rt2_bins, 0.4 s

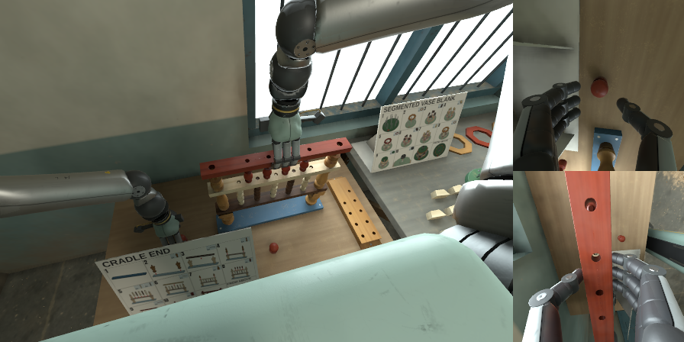R 447 -163 1126, -5 1 -100, -100 1 5, 37, tips 0 -29 144, 23 26 147, 0 26 147, -23 26 147. L 416 214 807, -7 0 -100, 100 0 -7, 55, tips 0 37 145, 23 -35 146, 0 -35 146, -23 -35 146. Base. Head -14 55. Camera 126 -17 1548, 55 -14 -82, -24 -97 0

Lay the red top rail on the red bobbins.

0 128 128 128 128 128 128 210 128 128 128 128 128 128 128 128 128 128 128 128 128 128 128 128 128 128 145 128 128 128 128 128 128 128 128 128 128 128 128 128 128 128 128 128
